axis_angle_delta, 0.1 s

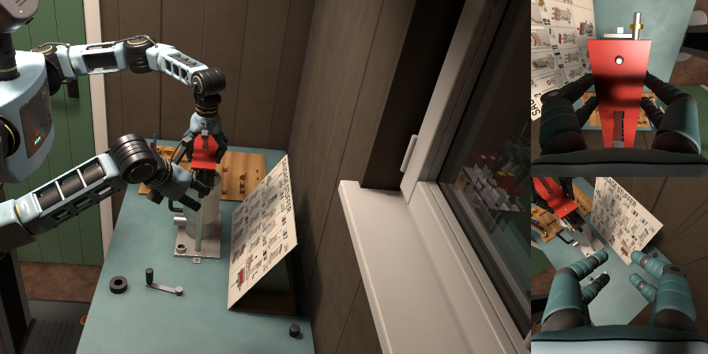R 534 -291 1218, 46 54 -71, 76 -64 0, 28, tips 19 -22 131, 19 22 131, -19 22 131, -19 -23 131. L 546 23 1117, 1 1 -100, -100 0 -1, 59, tips 19 37 130, 19 -38 131, -19 -38 131, -19 37 131. Base. Camera 571 -1144 1870, 11 82 -57, 99 -4 13

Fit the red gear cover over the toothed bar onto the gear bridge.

right position: 0.0 0.0 0.0; rotation: -0.61 -0.79 -0.01 0.1; gripper: 2.9; index: 0.0 0.0 0.0; middle: 0.0 0.1 0.0; ring: 0.0 0.0 0.0
left position: 0.1 0.1 -1.0; rotation: -0.48 0.88 0.02 0.5; gripper: 4.4; thumb: 0.0 -3.4 -1.0; index: 0.0 5.3 -2.4; middle: 0.0 5.3 -2.3; ring: 0.0 -5.1 -2.4
base: 0.0 0.0 0.0
